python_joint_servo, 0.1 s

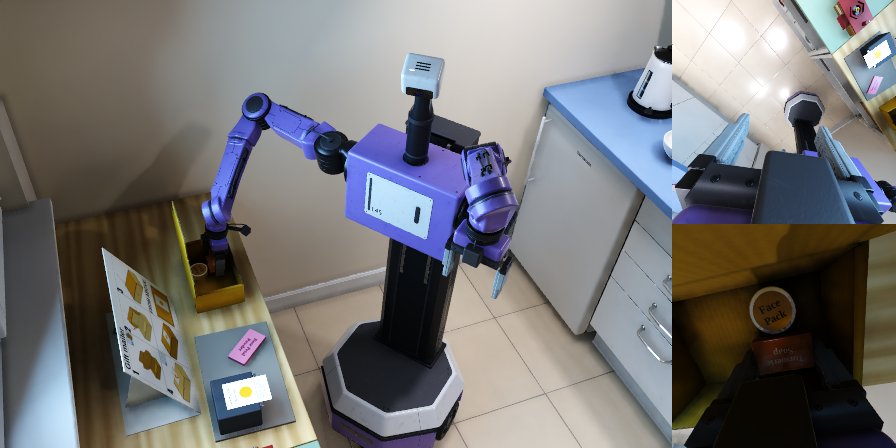R joints 73 103 76 116 -88 -67 74, 333 -498 33, 8 -6 -100, -60 -80 0, 77. L joints 158 -6 -35 51 79 -148 37, 478 340 613, 0 0 -100, 0 -100 0, 94. Torso joints 731. Base. Camera 1417 597 1629, -62 -38 -69, -54 84 3
right.servo_j([1.270, 1.802, 1.318, 2.031, -1.537, -1.169, 1.286])
right.gripper.move(0.077)
left.servo_j([2.758, -0.113, -0.607, 0.891, 1.382, -2.584, 0.639])
left.gripper.move(0.094)
torso.move(0.731)
base.move(0.000, 0.000, 0.000)

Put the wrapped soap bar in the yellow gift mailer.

right.servo_j([1.262, 1.779, 1.291, 2.008, -1.564, -1.128, 1.283])
right.gripper.move(0.089)
